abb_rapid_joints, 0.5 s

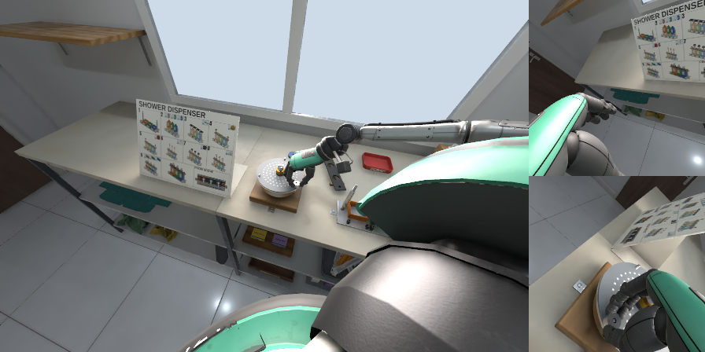R joints 57 101 -79 119 111 -36 -45, 353 -350 109, 0 0 -100, 68 74 0, 13, tips 16 33 124, 24 60 125, 6 62 125, -10 43 56, -22 42 51. L joints 89 66 -52 132 79 -101 60, 380 197 391, 0 0 -100, -100 0 0, 96, tips 15 12 123, 21 -106 124, 4 -106 125, -13 -107 122, -28 -104 102. Torso joints 355. Base. Head -32 45. Camera 82 -42 553, 58 -37 -72, -53 -85 2
T_ROB_R: MoveAbsJ [56.7,100.5,-78.9,118.9,111.5,-35.9,-45.4], vmax, fine, tool0;
T_ROB_R: g_MoveTo 12.6;
T_ROB_R: Set_thumb [16.1,33.3,124.0];
T_ROB_R: Set_index [24.1,59.6,125.1];
T_ROB_R: Set_middle [6.3,62.1,124.8];
T_ROB_R: Set_ring [-10.1,42.9,55.9];
T_ROB_R: Set_little [-22.1,42.1,50.5];
T_ROB_L: MoveAbsJ [89.1,65.8,-52.2,132.3,79.1,-100.7,60.3], vmax, fine, tool0;
T_ROB_L: g_MoveTo 96.0;
T_ROB_L: Set_thumb [15.1,12.0,123.1];
T_ROB_L: Set_index [21.1,-105.7,124.2];
T_ROB_L: Set_middle [4.0,-106.2,125.3];
T_ROB_L: Set_ring [-12.5,-106.9,121.6];
T_ROB_L: Set_little [-28.1,-104.4,102.2];
Set_torso [355.2];
Set_base [0.0,0.0,0.0];
Set_head [-31.9,45.0];

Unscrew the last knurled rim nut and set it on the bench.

T_ROB_R: MoveAbsJ [67.5,80.3,-82.1,96.1,121.7,-79.3,-100.8], vmax, fine, tool0;
T_ROB_R: g_MoveTo 0.6;
T_ROB_R: Set_thumb [14.1,50.3,118.0];
T_ROB_R: Set_index [22.1,51.2,122.2];
T_ROB_R: Set_middle [5.3,52.1,120.8];
T_ROB_R: Set_ring [-10.4,42.2,56.2];
T_ROB_R: Set_little [-21.5,41.7,50.8];
T_ROB_L: MoveAbsJ [88.7,66.0,-52.4,132.5,78.8,-100.3,60.3], vmax, fine, tool0;
Set_torso [357.7];
Set_base [0.0,-0.1,0.0];
